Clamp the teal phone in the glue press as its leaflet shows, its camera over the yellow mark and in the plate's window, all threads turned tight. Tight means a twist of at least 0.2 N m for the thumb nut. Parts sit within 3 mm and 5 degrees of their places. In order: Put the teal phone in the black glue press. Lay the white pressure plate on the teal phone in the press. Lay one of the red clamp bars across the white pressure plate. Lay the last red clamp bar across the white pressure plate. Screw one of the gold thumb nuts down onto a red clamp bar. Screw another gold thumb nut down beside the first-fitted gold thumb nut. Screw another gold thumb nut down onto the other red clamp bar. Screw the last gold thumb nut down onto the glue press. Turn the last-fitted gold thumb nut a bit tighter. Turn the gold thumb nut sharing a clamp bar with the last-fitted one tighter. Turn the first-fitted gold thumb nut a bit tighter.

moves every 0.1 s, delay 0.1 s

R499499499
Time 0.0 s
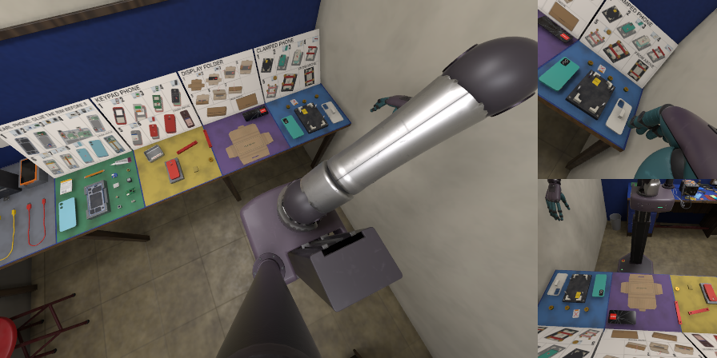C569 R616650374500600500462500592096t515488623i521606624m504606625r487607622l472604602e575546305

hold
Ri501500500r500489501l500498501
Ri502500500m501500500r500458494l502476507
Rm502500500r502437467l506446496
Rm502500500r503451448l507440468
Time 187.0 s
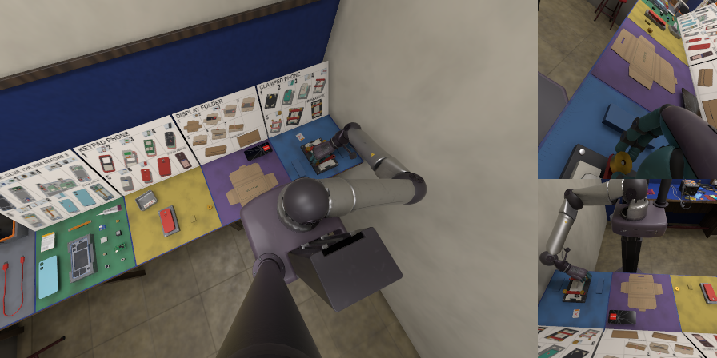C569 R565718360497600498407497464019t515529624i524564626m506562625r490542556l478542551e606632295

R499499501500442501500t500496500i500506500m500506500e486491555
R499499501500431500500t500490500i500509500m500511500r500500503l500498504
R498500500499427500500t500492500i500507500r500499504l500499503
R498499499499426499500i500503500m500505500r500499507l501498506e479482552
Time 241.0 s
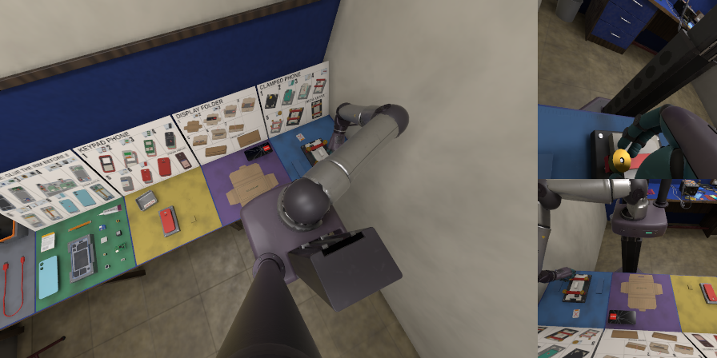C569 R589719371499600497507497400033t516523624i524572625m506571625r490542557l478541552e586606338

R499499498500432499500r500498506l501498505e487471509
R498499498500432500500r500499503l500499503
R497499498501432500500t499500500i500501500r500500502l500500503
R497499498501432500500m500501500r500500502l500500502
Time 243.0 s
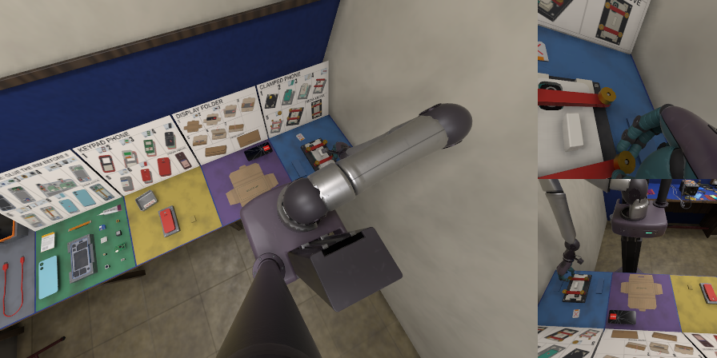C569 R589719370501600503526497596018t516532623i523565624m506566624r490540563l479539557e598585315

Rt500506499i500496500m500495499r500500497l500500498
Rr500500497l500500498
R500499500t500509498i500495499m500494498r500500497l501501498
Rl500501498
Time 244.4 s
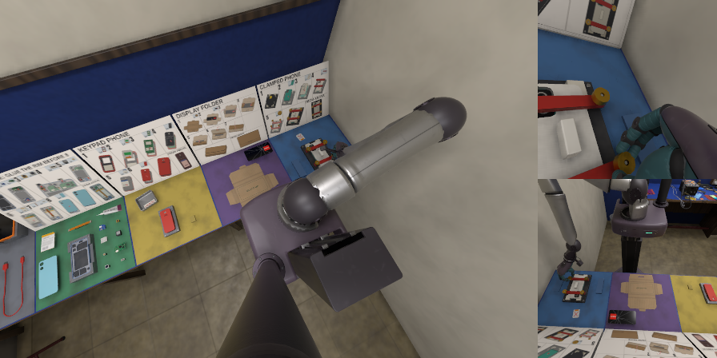C569 R589719370501600504552496585017t514532624i523563625m507565625r490543556l478542551e593584322

R499499499499556500500t502518494e464499547
R499500498499557500500
R499500498499554500500
R499499497499549500500e478505524
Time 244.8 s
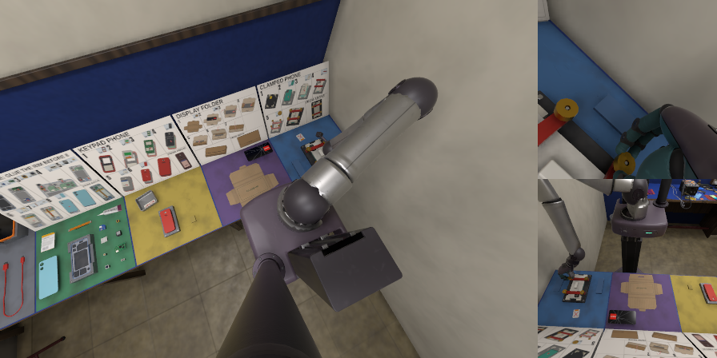C569 R590719370503600502590497544017t513532624i524562625m506565625r490543556l478542551e583584336

R499499497499545500500
R499499496499541500500
R498499496499538500500t504521493i498491497m500487495
R498499496499536500500t505524491i498489496m500486494e501513504
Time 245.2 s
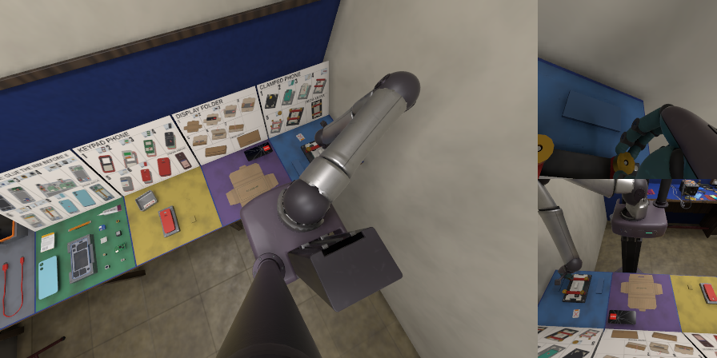C569 R590718370504600501600496496016t513532624i524562625m506565626r490543556l478542551e578586341

R498500496499536501500t505526490i498488495m499484493
R498500496499533501500
R498499496499527501500
R498499496499519501500
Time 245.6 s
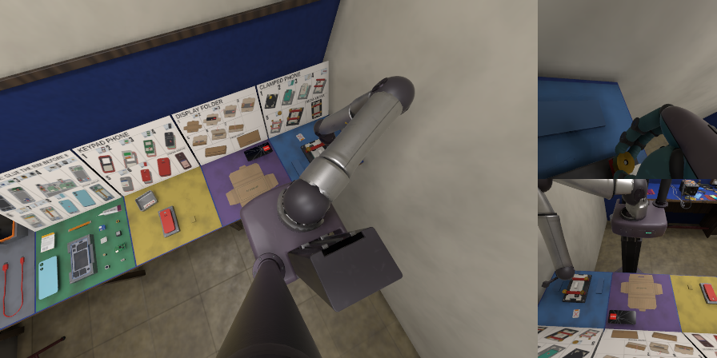C569 R590718370503600499591496459015t513533624i525562625m505564625r490543556l478542551e579591341

hold
hold
Rt507525490i496486495
hold
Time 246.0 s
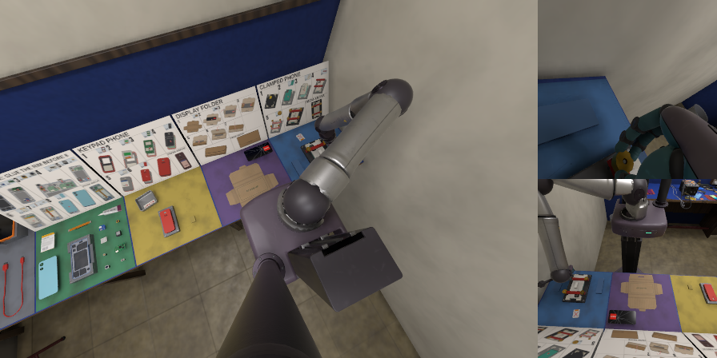C569 R590718370503600498587497451015t512533623i525563625m505563625r490543556l478542551e579592341

hold
R498500497500504500500t508525490
R498500497500509500500
R498499497500515500500
R498499497500519500500
R498500497500519501500
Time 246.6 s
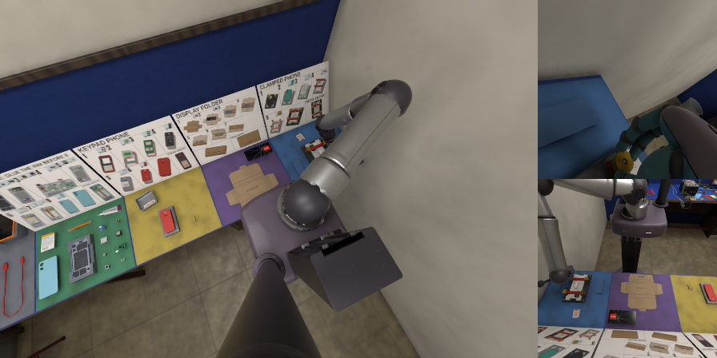C569 R590718370503600498582496442015t512533623i525563625m505563625r490543556l478542551e580593342

R498500497500516501500t509525490
R498499497500510501500
hold
R497500497500502500500
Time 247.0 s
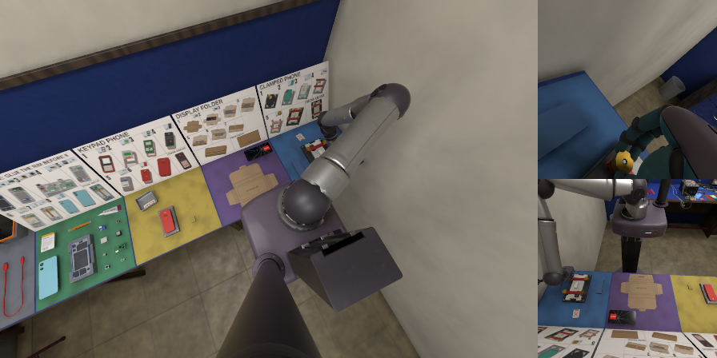C569 R590718370502600497571496430015t512533624i525563625m505563625r490543556l478542551e580595341

Rt510525489i496485494m501487494
hold
hold
R498499497500505501500
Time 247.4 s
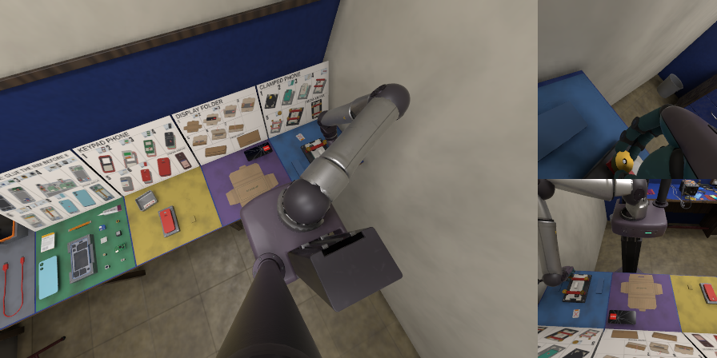C569 R590718370503600497571496429015t512533623i525563625m507563625r490543556l478542551e580595342

R498499497500509501500
R498499498500515501500t511525490i496484494m499487494
R499499499501519500500
R500499501501519500500m499491496
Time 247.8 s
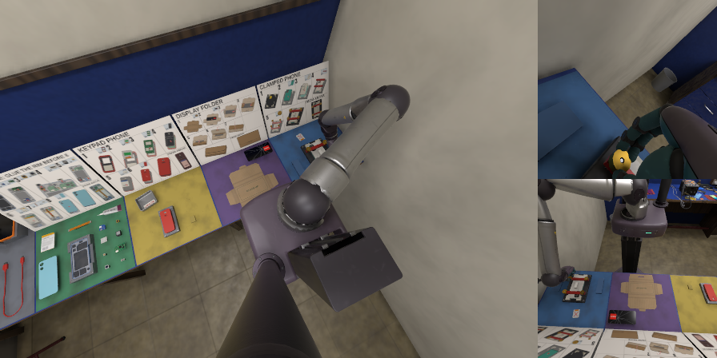C569 R589718370502600497562496422015t515533623i523564625m507561624r490543556l478542551e581597341

R500499501500516500500
R500499501500510500500
hold
R501499500i497481493m500493497
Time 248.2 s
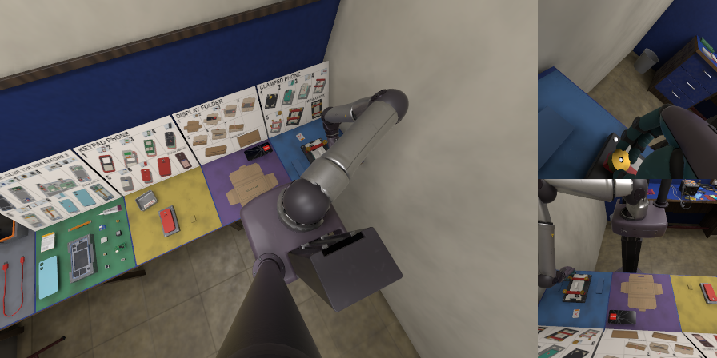C569 R589719370501600496548496412013t514534623i524565625m506559623r490543556l478542551e582599341

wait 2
Rt505513496i498490497m500497499
R502499500501498500500t499500500i499500500m499500500
R502499500501491500500t500498500i500502500m500502500
R502499500501481500500t501496500i500504500m500504500
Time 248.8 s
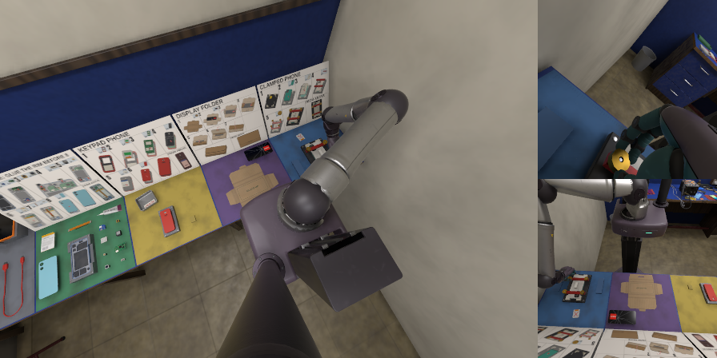C569 R589718370501600497550497413016t512532624i524567625m506560623r490543556l478542551e582599341

R502499500501467499500t502489500i500510500m501511501r500499502l500499501
R502499500501456499500t502489501m501514502r500497503l500499503
R500499499500448500500i499503500m500511501r500499505l500499503
R498499498500447500500m500504501r500499503l501499506e494478499
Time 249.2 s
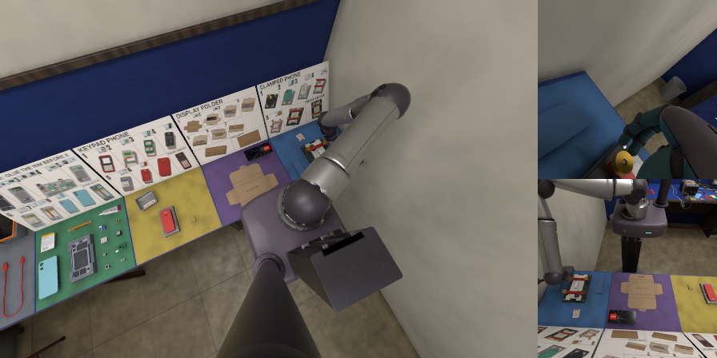C569 R590719371503600498582497443038t515521624i524575626m506574625r490541559l478541554e580593342

R498499498500454500500r500500502
R498499498500464500500t500508500i500494500m500494500r500499506l501499504
R499499498500478500500t500513500i500488500m500488500
Rt500512500i500487500m500488500
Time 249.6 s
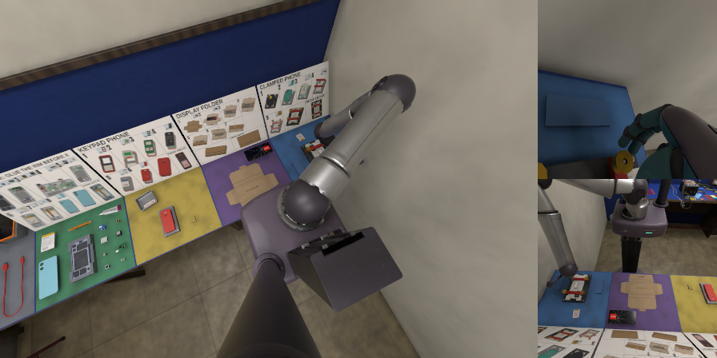C569 R590719371503600499599497486026t515527625i524568626m506568625r490540565l479539559e578587341

Rt500502500i500497500m500498500r500500501
Rt501507497i499496498m500498498r500500499
Rt502519493i498491496m499493496r500500497l500500498
Rt503527489i498486495m499487494
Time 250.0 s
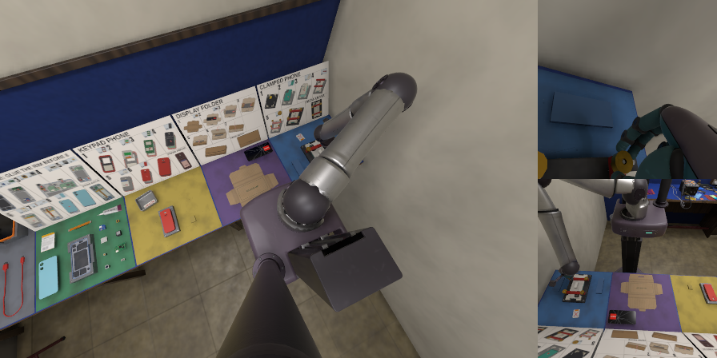C569 R590719370503600499599497489018t515532624i524565625m506565625r490540565l479539559e578587341

Rt503525490r500500497l501500497
Rt504525490i498484495m500488495r500500497
Rm500488495r500500497l501501498
Rt504525490r500500497l500500498
Rr500500497l500500498
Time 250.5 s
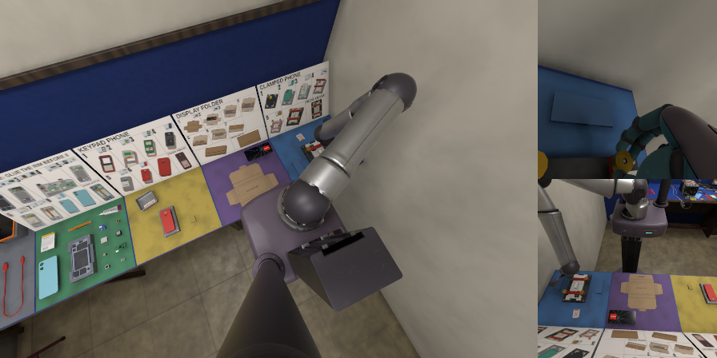C569 R590719370503600499599497489016t515533623i524564625m506563624r490540561l479540555e578587341

hold
R499499499r500501498l500501498
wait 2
R499499498500504500500r499501499l500501499
R499499498500510500500
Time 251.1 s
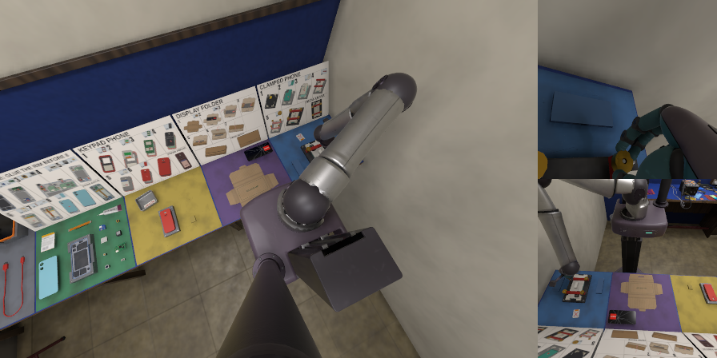C569 R590719370503600499599497488016t515533623i524564625m506563624r490541557l478541552e578587341

R499499498500518500500
R499499498500524500500r500501499l500501499
R498499498500528500500
R498499498500529500500
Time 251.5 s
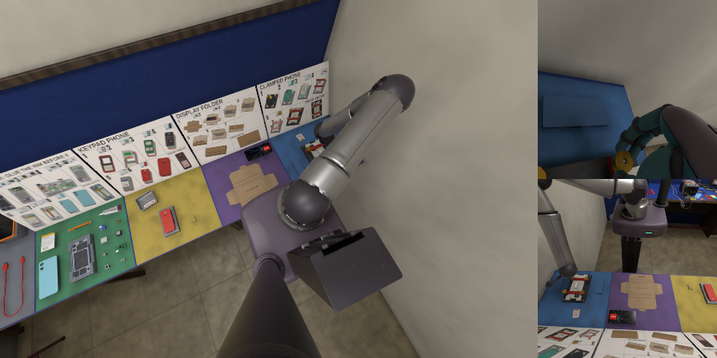C569 R590719370503600499595497469016t512533623i525563625m506564625r490542556l478542551e579590342

R498499498500526500500t509526490m499487495r500501499
R498499497500520500500
R499499498500512500500
R499499498t511525490i496484494
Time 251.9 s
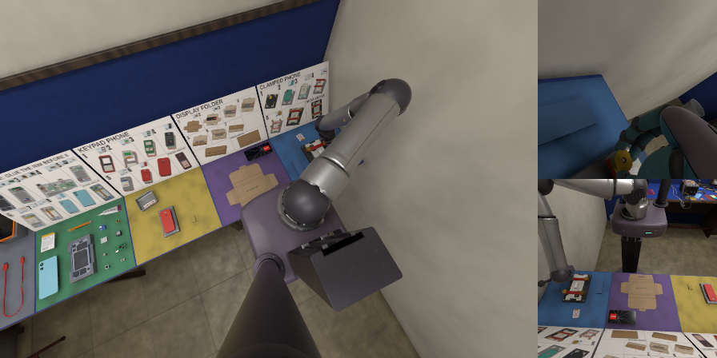C569 R589719370503600498583497444014t510534623i526564625m506563624r490543556l478542551e579593342

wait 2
Rt509519493i496488496m500492497
Rt503507498i498496499m500497499
Rt500499500i500501500m500501500
R499498498t500497500i500503500m500503500
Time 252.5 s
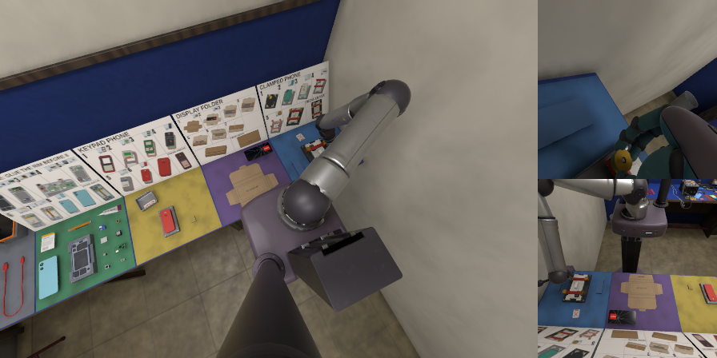C569 R589719370503600498581496442017t510532623i526565626m506564625r490543556l478542551e579593342

R499496498t500495500i500504500m500505500
R498492498500499500500t502489500i499508499m500509500r500500503l500498503
R492486495500495500500t503491501i498507500m500506501r500499503l501497505
R484481491500490500500t503495501i498503500r500498507l500499503
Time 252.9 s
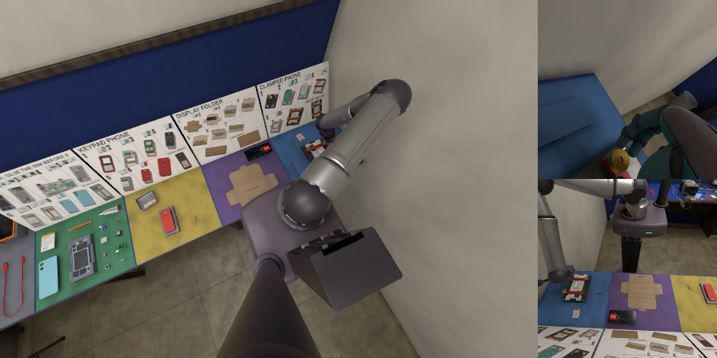C569 R588716369503600498583496444036t513522624i525574625m506572625r490542559l478540554e579591342

R471480486500483500500t502499501i499499500r500499503l501499505e492474498
R461482481500477500500t502500500r500500502e487475501
R454489477500473500500m501500500r500500502l501499504e484481505
R454496477500472500500
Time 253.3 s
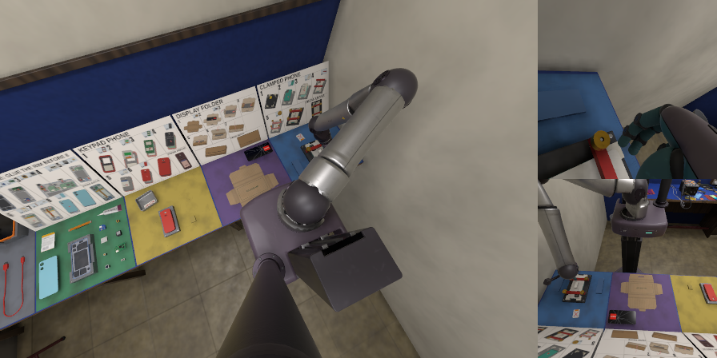C569 R576711364503600499594496467036t515522624i524572625m506572626r490541563l479539559e575582342

R461503480500476500500r500500502
R469508485500482500500r500500502
R480511490500488500500
R488514493500493500500
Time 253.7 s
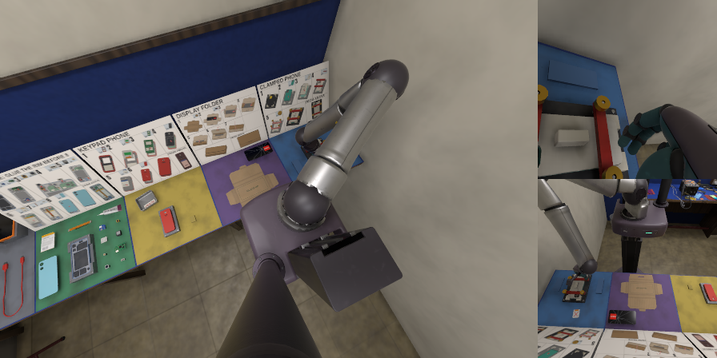C569 R566713359504600499599496488036t515522624i524572625m507572626r490541565l479539560e570583346

R495514496r500499501
R498513498
R500510499
R500507499
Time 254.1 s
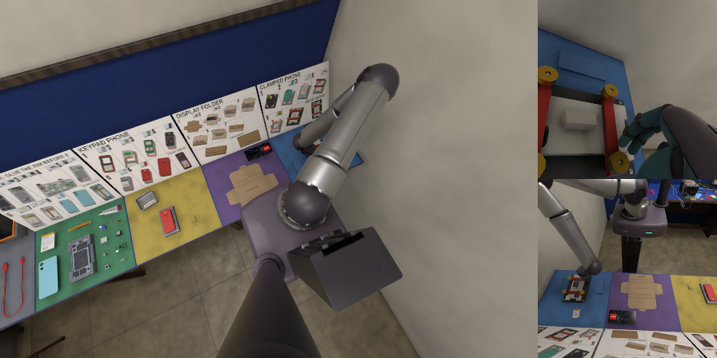C569 R565717359504600499599496490036t515522624i524572625m507572626r490540566l479539560e569587348

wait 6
R500500498
hold
hold
R500500499
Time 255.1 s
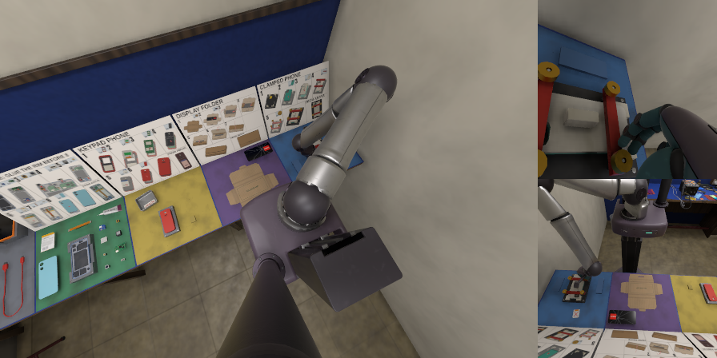C569 R565719358504600499599496490036t515522624i524572625m507572626r490540566l479539560e569588349

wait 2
R501499500t500511500i499489500m500487499
R502499500501500500500
Rt500511500i500489500m500492500
Rt500500499i500499499m499500499
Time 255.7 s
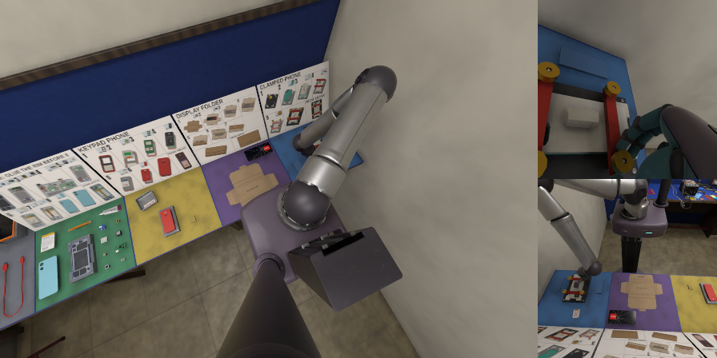C569 R565719359504600500599496490019t515529624i524564626m507563626r490540566l479539560e569588349

R499500500500499500500t502511496i499495498m499495497r500501498l500501498
R499500500500501500500t503521492i498491496m499490495r500500497l501500497
R500499500500510500500t502518494i498491497m500492496r500500497l501500497
R500499500500522500500t502518495i498489497m500491497r500500497l501500497
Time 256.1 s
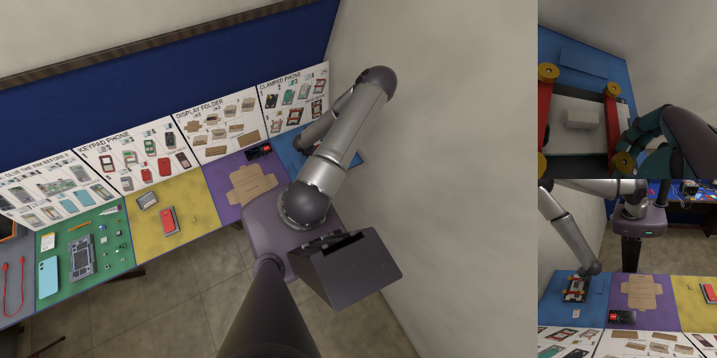C569 R565719359504600500599496489017t515531623i524564625m506562625r490540564l479539557e569588349

R500499500500536500500t503519494m500490497r500500497e512510495
R500499500500544500500t505522492i499488496m499489495r500500497l500500498
R500499499500547501500t506524491m499487494r500500497l500500498
R500499499500545501500t507526490i498487496m499486494l500500498
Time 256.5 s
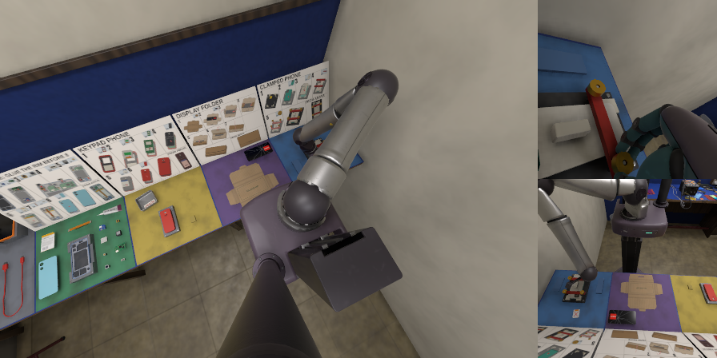C569 R565719359503600499587496451016t512531623i524562625m506562625r490540560l479539554e573592347

R500499499500542501500t508526490r500501498l500501498
R499499499500539500500
R499499499500537500500i497487495r499501498l500501499
R499499499500535500500
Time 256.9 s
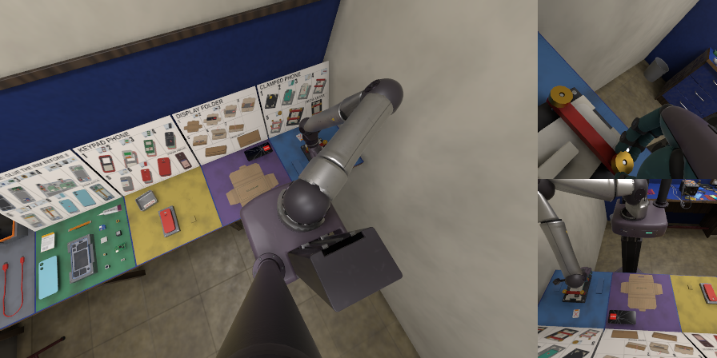C569 R565719359502600497554497416015t511532623i524562625m506562625r491541558l479540552e578596344

R499499499500530501500
R499499499500524501500t510526489r500502499l500501499
R499499499500515501500
hold
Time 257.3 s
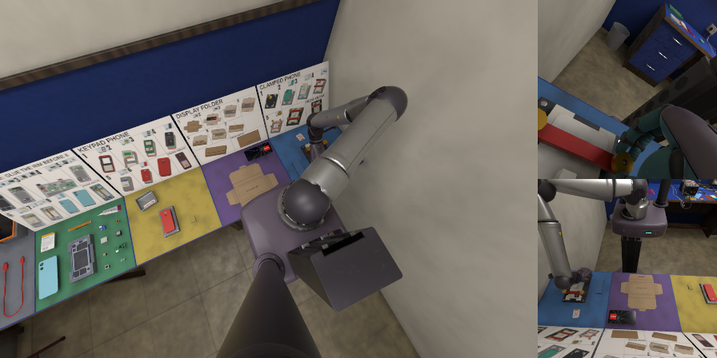C569 R565719359501600497524497403015t511532623i524562625m506562625r490542556l478541551e582598341

hold
Rt512526490m500486493
hold
hold
R500499499501506499500
